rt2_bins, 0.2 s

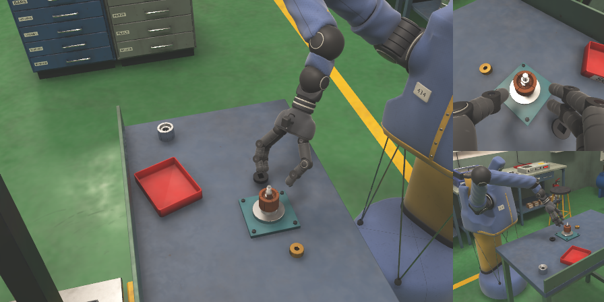R 749 -51 987, 58 16 -80, 27 -96 0, 66, tips 0 -45 176, 15 43 178, -15 43 178. Base. Camera 1359 667 1886, -40 -64 -66, -82 57 -5

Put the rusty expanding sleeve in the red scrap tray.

0 140 138 111 130 117 128 144 128 128 128 128 128 128 128 128 128 128 128 128
